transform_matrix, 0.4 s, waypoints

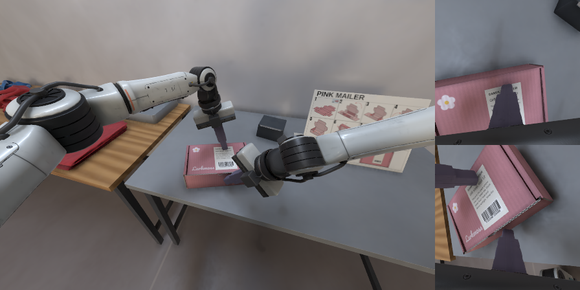R 446 -37 844, 39 44 -81, -51 -63 -59, 0. L 586 -28 871, 4 -26 -96, 8 -96 27, 0. Base. Head 0 40. Camera 154 0 1238, 77 0 -64, 0 -100 0
right matrix: 0.767 -0.507 0.393 0.446 -0.641 -0.627 0.443 -0.037 0.022 -0.591 -0.806 0.844; gripper: 0.000
left matrix: 0.996 0.082 0.041 0.586 0.089 -0.960 -0.265 -0.028 0.018 0.267 -0.963 0.871; gripper: 0.000
base: 0.000 0.000 0.000
head: -0.001 0.699

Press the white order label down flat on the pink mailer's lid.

right matrix: 0.766 -0.507 0.394 0.447 -0.642 -0.627 0.442 -0.038 0.023 -0.592 -0.806 0.844
left matrix: 0.996 0.082 0.022 0.569 0.085 -0.962 -0.259 -0.029 0.000 0.260 -0.966 0.860
head: -0.003 0.699
